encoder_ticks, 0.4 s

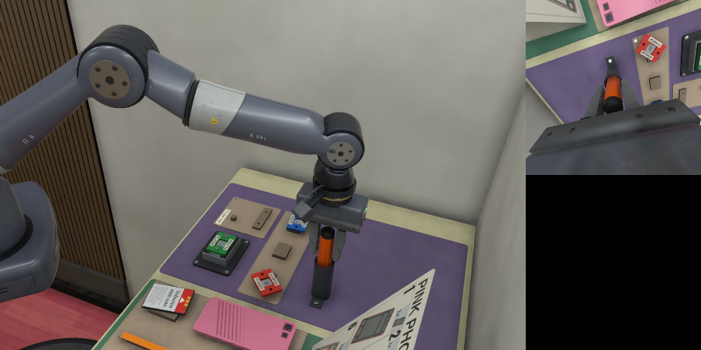R joints 27 64 39 -1 77 -71, 623 -295 111, -1 -1 -100, -69 72 0, 31. Torso joints 524. Base. Camera 267 -829 714, 33 75 -57, 92 -39 1
2360,2778,2489,2039,2927,1237,31,524,0,0,2048

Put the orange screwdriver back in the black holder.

2360,2776,2490,2039,2929,1237,44,524,0,0,2048
